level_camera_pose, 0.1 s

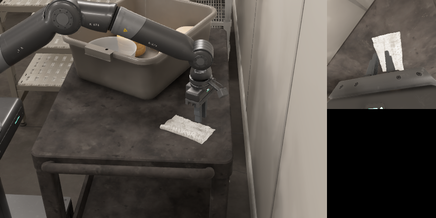R 100 905 1257, 2 100 2, -54 3 -84, 21. Camera 1781, -1 57 82, 100 2 0
R525726564502600502446503416021

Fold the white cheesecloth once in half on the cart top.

R521730565503600504445505417021
